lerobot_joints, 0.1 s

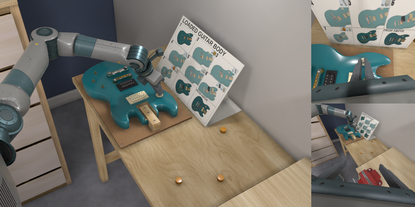R joints 75 37 -37 115 -79 86 -1, 551 -68 368, 14 73 -67, 98 -21 -3, 128. L joints 50 87 -56 102 -115 71 60, 541 685 82, 32 28 -91, 65 -76 0, 10. Torso joints 695. Base. Camera 491 -440 1101, 2 72 -70, 100 -4 -1
{"right_j1.pos": 75.3, "right_j2.pos": 36.8, "right_j3.pos": -37.3, "right_j4.pos": 114.6, "right_j5.pos": -79.3, "right_j6.pos": 86.4, "right_j7.pos": -1.0, "right_grip.pos": 100, "left_j1.pos": 49.8, "left_j2.pos": 86.6, "left_j3.pos": -55.5, "left_j4.pos": 101.9, "left_j5.pos": -115.1, "left_j6.pos": 71.2, "left_j7.pos": 60.1, "left_grip.pos": 8, "t1.pos": 694.6, "forward.pos": 0.0, "left.pos": 0.0, "turn_left.pos": 0.0}

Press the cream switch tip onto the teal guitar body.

{"right_j1.pos": 75.2, "right_j2.pos": 36.8, "right_j3.pos": -37.3, "right_j4.pos": 114.6, "right_j5.pos": -79.3, "right_j6.pos": 86.4, "right_j7.pos": -1.0, "right_grip.pos": 100, "left_j1.pos": 50.0, "left_j2.pos": 86.6, "left_j3.pos": -55.4, "left_j4.pos": 101.8, "left_j5.pos": -114.9, "left_j6.pos": 71.4, "left_j7.pos": 60.0, "left_grip.pos": 20, "t1.pos": 694.9, "forward.pos": -0.1, "left.pos": 0.0, "turn_left.pos": 0.0}
